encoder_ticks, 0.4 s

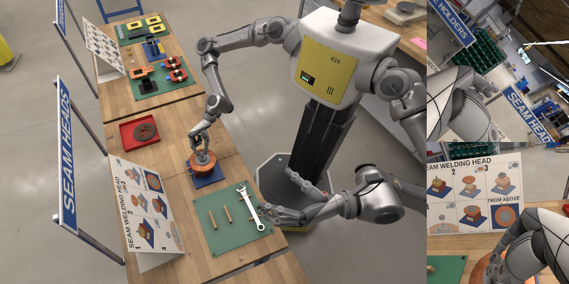R joints 27 64 -65 124 -2 -56 137, 577 -217 157, 32 56 -77, 84 -54 -4, 6, tips 16 35 134, 17 65 135, 7 48 68, -11 47 60. L joints 28 62 -11 123 71 -31 99, 647 224 535, 16 -99 -4, -98 -17 6, 104, tips 9 10 133, 25 -112 135, 7 -113 135, -11 -113 131. Torso joints 858. Base. Camera 927 370 1121, -35 -49 -80, -75 65 -7
2351,2771,1314,3461,2022,1414,3603,6,16,35,134,17,65,135,7,48,68,-11,47,60,2361,2753,1928,3452,2851,1696,3172,104,9,10,133,25,-112,135,7,-113,135,-11,-113,131,858,0,0,2048

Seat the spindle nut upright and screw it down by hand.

2173,2718,1466,3375,1827,1644,3730,0,17,45,131,18,58,132,7,48,68,-11,47,60,2361,2753,1928,3452,2850,1696,3172,104,9,10,133,25,-112,135,7,-113,135,-11,-113,131,858,0,0,2048
